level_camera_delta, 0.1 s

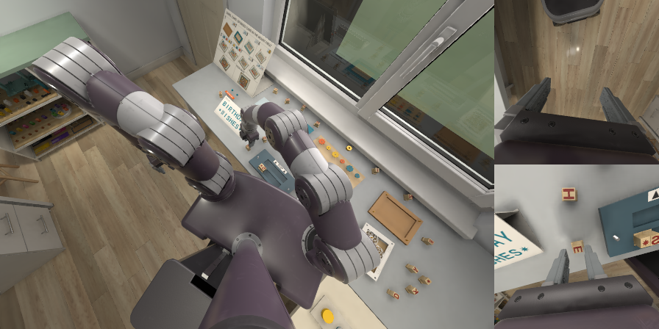R 12 758 420, 0 100 0, 52 0 -85, 32. L -333 691 270, 1 100 0, -80 0 -60, 94. Base. Camera 818, 0 93 36, 100 0 0

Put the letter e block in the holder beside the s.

R500500501501500501500 L500500499 B500500500
